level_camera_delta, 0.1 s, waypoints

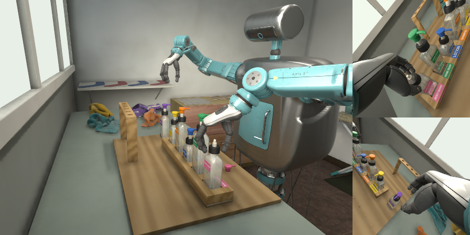R -19 135 1144, 12 98 -16, -79 0 -61, 44, tips 15 17 124, 24 77 125, 6 76 126. L 118 271 613, 1 100 -1, 99 -1 -11, 41, tips 15 -19 124, 24 -75 125, 6 -75 125. Base. Camera 447, 0 28 96, 100 -2 0

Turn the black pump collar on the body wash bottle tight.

R500500500500500500499t500500500m500500500 L498499500500448501501t500500500i500500500 B500499500
